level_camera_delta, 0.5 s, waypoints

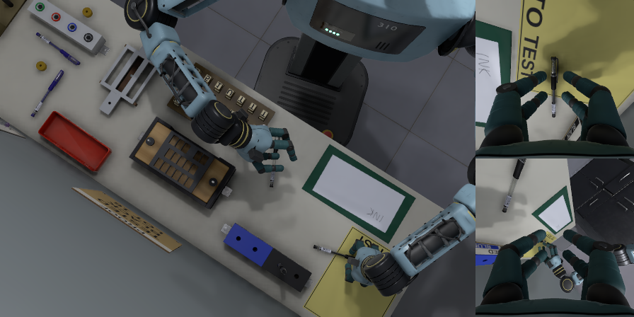R 98 1021 122, 70 67 -24, 68 -53 52, 24, tips 19 -20 131, 19 20 131, -19 20 131, -19 -20 131. L 296 1144 -132, 0 100 0, -30 0 -96, 23, tips 19 20 131, 19 -19 131, -19 -20 131, -19 19 131. Base. Camera 1186, -1 99 11, 100 1 0

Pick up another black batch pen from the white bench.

Ri500500500m500500500r500500500 L504527500500500500501i500500500m500500500r500500500 B500500500
